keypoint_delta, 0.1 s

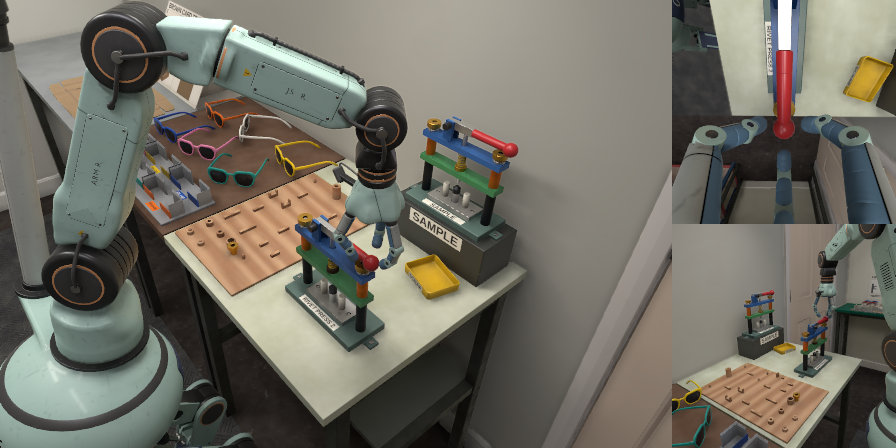R 62 588 676, -1 100 0, 99 1 17, 45, tips 0 -31 147, 26 15 147, -26 15 147. Base. Camera 813, 0 61 79, 100 0 0

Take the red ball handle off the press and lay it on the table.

R500514500496500498505500500t500500500i500500500m500500500 B500500500
